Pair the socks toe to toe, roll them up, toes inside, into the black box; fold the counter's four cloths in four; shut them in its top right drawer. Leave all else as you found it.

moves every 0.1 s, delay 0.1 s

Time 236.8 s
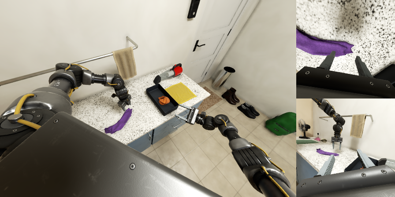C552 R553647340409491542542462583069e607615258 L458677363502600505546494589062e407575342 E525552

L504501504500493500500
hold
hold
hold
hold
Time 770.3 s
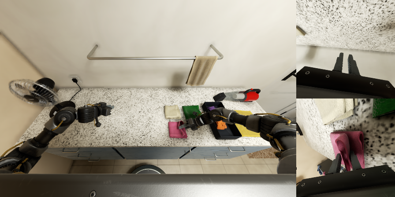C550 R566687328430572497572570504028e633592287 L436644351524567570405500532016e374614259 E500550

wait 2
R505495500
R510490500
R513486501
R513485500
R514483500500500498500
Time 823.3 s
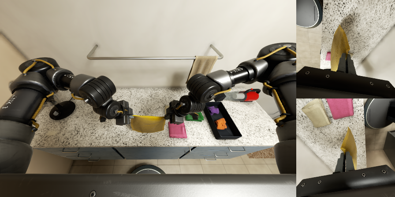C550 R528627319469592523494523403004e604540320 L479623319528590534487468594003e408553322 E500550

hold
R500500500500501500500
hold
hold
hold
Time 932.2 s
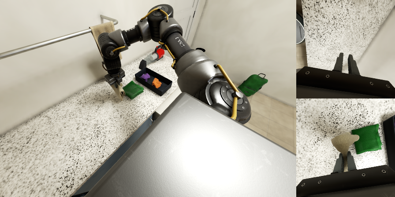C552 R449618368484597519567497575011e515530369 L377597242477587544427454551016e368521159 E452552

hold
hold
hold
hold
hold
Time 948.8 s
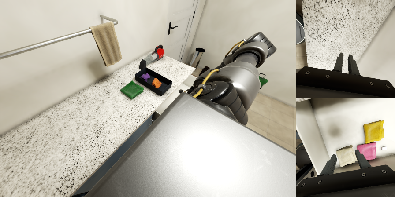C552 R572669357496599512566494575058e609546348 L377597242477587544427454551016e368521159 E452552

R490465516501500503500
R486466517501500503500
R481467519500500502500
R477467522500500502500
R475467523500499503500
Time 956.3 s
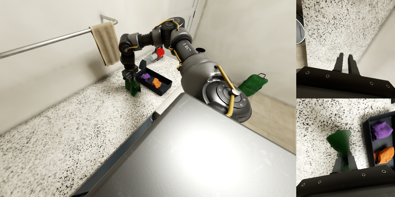C552 R470627392493598517567492574014e530540374 L377597242477587544427454551016e369520159 E452552

R515476494501499506500
R513478494501500505500
R512480495501500505500
R511482495501499505500
R510484496501499504500
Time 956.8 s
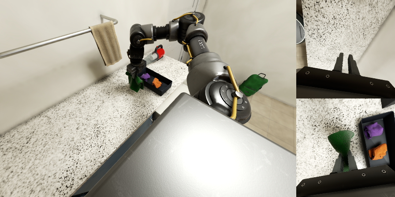C552 R478615390482596520567497574014e548536374 L377597242477587544427454551016e369520159 E452552

R507490498
hold
hold
hold
hold
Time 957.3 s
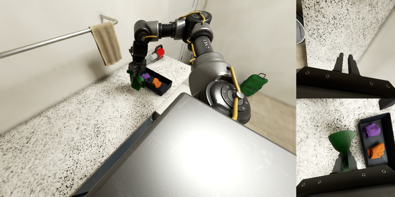C552 R480612389479596521566498575014e553535374 L377597242477587544427454551016e369520159 E452552

hold
hold
hold
hold
hold
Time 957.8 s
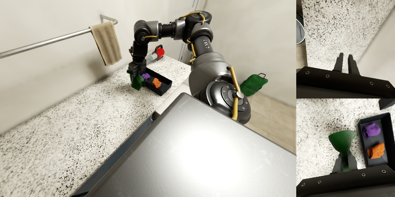C552 R480612389479596521566498575014e553535374 L377597242477587544427454551016e369520159 E452552

hold
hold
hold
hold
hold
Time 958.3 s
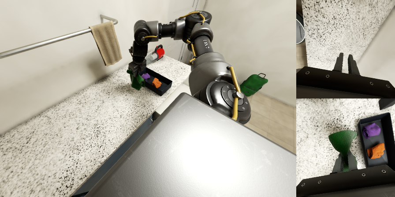C552 R480612389480596521566498575014e553535374 L377597242477587544427454551016e369520159 E452552

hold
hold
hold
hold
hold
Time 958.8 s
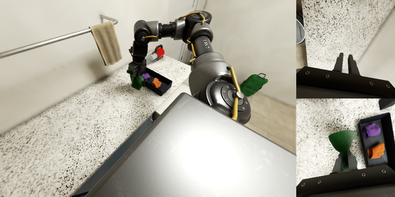C552 R480612389480596521566498575014e553535374 L377597242477587544427454551016e369520159 E452552

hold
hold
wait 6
R511496500500500501500
R522493501500500502500
R528491501500500502500
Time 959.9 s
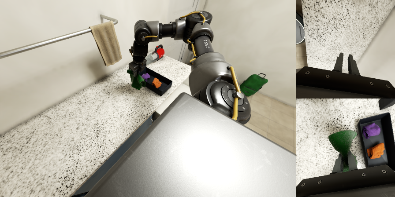C552 R482611389479596521566498575014e555535373 L377597242477587544427454551016e369520159 E452552

R530491501500500502500
R530491501501500502500
R529492501
R529491502500500501500
R532492502500500502500
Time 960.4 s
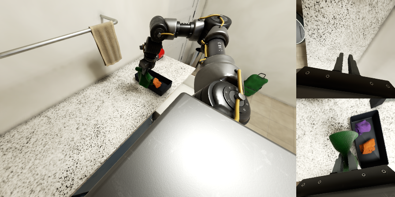C552 R497607390476595522566500575014e573537369 L377597242477587544427454551016e368520159 E452552

R534494501
R536497501
R538499501
R537499502500500500500
R528500501
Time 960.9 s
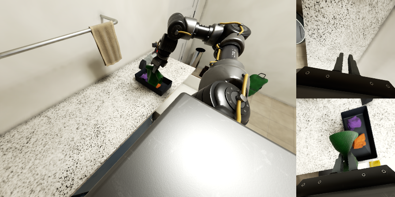C552 R515604391474594522566501575014e591542362 L377597242477587544427454551016e368520159 E452552

R519500500
R514500500
R513500500
R513500500
R517500501e512503491
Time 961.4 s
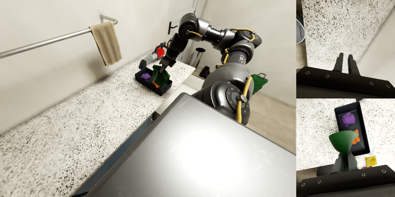C552 R526604391474594522566501575014e600546356 L377597242477587544427454551016e369520159 E452552

R529500502e521501483 Le500499501
R540501501e528500474
R549504498501501498500e531496470 Le501500500
R547506495502501496500e528490470
R545512491503502493500e523485472
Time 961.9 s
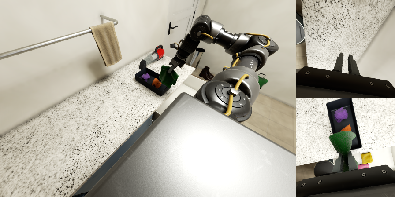C552 R543606391475594523566500575014e611547346 L377598242477587544427454551016e369520159 E452552

R543516489503503492500e519477473
R543518488503503491500e516473474
R543518488504502491492e515476474
R539521489505502491500
R533526491505503492500
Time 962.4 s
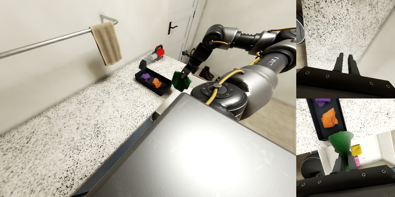C552 R566614386490595529568486572014e621536332 L377597242477587544427454551016e369520159 E452552

R524534495505503492495
R515540498506502493500
R511542499507502493495
R511540499507503493500
R511538498507502493500
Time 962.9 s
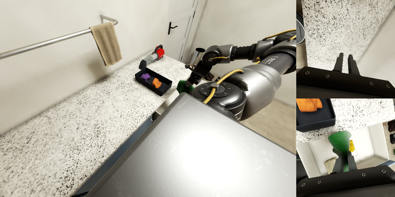C552 R578632384504592538568469567013e622537331 L377597242477587544427454551016e369520159 E452552

R510537498507502494500e491515516
R509535499506502495500e490515516
R507534500505502495500e486515520
R503533501504501495500e483517522
R499533503504501496500
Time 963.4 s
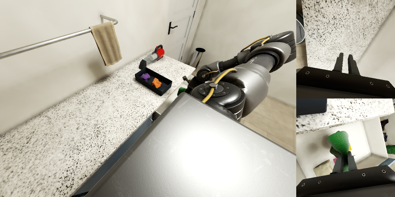C552 R583654383516586548566455559013e614545343 L377597242477587544427454551016e368520159 E452552

R497531505504501497500
R497530504503501497500
R498529504502501497500
R498528504503501496500
R498528503503501496500
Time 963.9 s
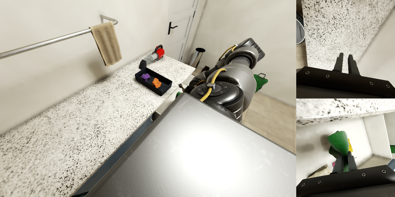C552 R582669385521583552565449556013e604554352 L377597242477587544427454551016e369520159 E452552

R498524503503500497500
R499514502
R499504500
hold
hold
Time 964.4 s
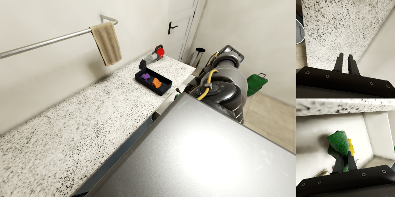C552 R582679387524580554563444554013e596562358 L377597242477587544427454551016e369520159 E452552

hold
hold
R500500501
R500499501
hold
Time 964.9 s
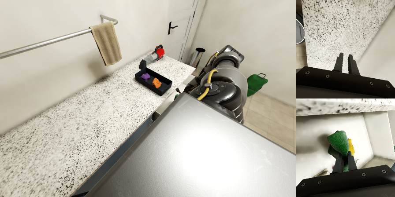C552 R582679387524580554563444554013e596562358 L377597242477587544427454551016e369520159 E452552

hold
hold
hold
hold
hold
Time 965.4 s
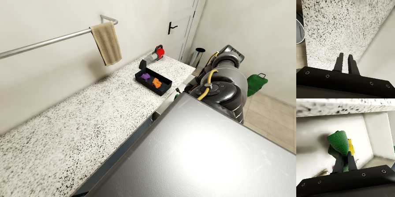C552 R581679387524580554563444554013e596562358 L377597242477587544427454551016e369520159 E452552

hold
hold
R500506500
R500513501
R500517501
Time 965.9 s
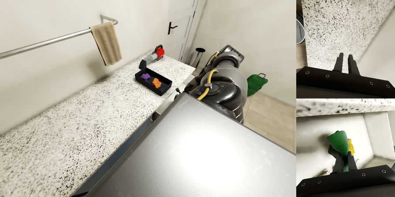C552 R582680387524580554563444554013e595563358 L377597242477587544427454551016e369520159 E452552

R500518500
R496516496e491515502
R491514491e491516501
R488513487501501499500
R486513485
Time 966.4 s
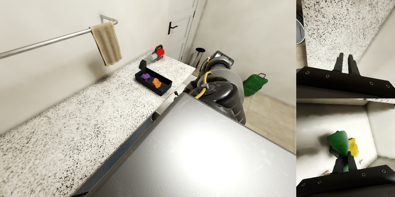C552 R580689385524580554563444554013e590570359 L377597242477587544427454551016e369520159 E452552

R486514485500500499500
R486514485499500500500
R486514486499500501500
R486514486498499502500
R488514488497499503500
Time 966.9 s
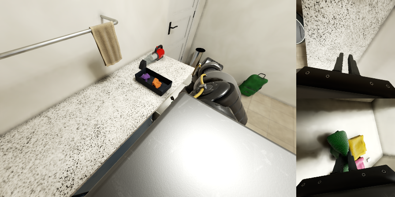C552 R572696378524581553563445554013e583579360 L377598242477587544427454551016e369520159 E452552

R490513489497499503500
R490512489497499502500
R491509491498499502500
R494505495
hold
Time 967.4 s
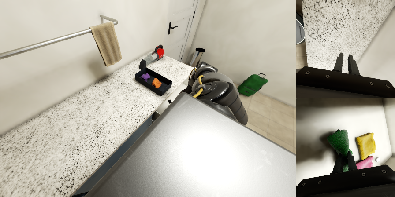C552 R567703372520584550565451558013e579584360 L377597242477587544427454551016e369520159 E452552

hold
hold
hold
R497504497497500501500
R494508495495499503500
R492510493493498504500
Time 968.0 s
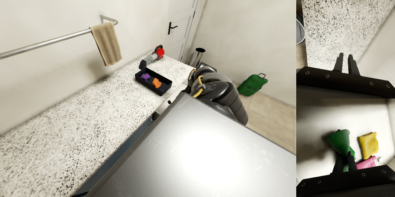C552 R565704371518586548565453559013e579585360 L377597242477587544427454551016e368520159 E452552

R492511491493498504500
R491512491492499505500
R492512491491498505500
R493511492490498504500
R494511494490499503500
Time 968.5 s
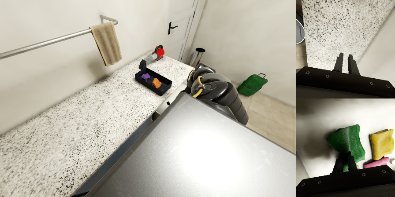C552 R561711366510593535566467567013e578586360 L377597242477587544427454551016e369520159 E452552

R494510495490499503500
R495509495490499503500
R496508496491499503500
R496507496491499502500
R497506496492499502500
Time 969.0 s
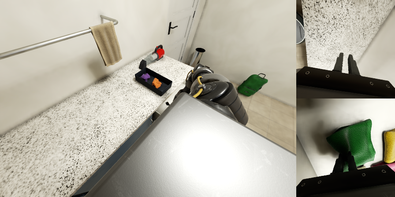C552 R558716364505598519566482573013e576587360 L377597242477587544427454551016e369520159 E452552

R497505497493500502500
R498503498
R499501499498500501500
hold
hold
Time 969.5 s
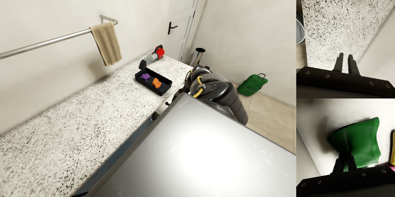C552 R557718363503599511566490574013e575588360 L377598242477587544427454551016e369520159 E452552

R500500500
hold
hold
R500501499
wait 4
R498500498500500500540
R496500496499500501540
